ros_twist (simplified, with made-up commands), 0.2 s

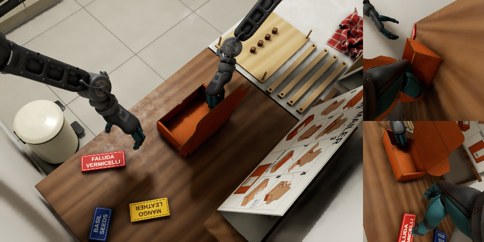R 171 -345 136, 4 -29 -96, 73 66 -17, 84, tips 15 -3 124, 21 96 125, 4 96 126, -13 96 122. L 200 34 20, 57 4 -82, -10 100 -2, 3, tips 13 -44 122, 21 -63 124, 4 -62 124, -13 -61 121. Base. Camera 580 -443 1079, -34 27 -90, 53 84 5

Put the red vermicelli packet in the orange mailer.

right_twist: {linear: {x: -0.003, y: -0.047, z: -0.014}, angular: {x: 0.13, y: 0.04, z: -0.73}}
right_gripper: {position: 0.083}
right_thumb: {thumb_x: 0.000, thumb_y: 0.000, thumb_z: 0.000}
right_index: {index_x: 0.000, index_y: 0.000, index_z: 0.000}
right_middle: {middle_x: 0.000, middle_y: 0.000, middle_z: 0.000}
right_ring: {ring_x: 0.000, ring_y: 0.000, ring_z: 0.000}
left_twist: {linear: {x: 0.000, y: 0.000, z: 0.000}, angular: {x: 0.00, y: 0.00, z: 0.00}}
left_gripper: {position: 0.000}
left_thumb: {thumb_x: 0.000, thumb_y: 0.000, thumb_z: 0.000}
left_index: {index_x: 0.000, index_y: 0.000, index_z: 0.000}
left_middle: {middle_x: 0.000, middle_y: 0.000, middle_z: 0.000}
left_ring: {ring_x: 0.000, ring_y: 0.000, ring_z: 0.000}
cmd_vel: {linear: {x: 0.000, y: 0.000}, angular: {z: 0.00}}
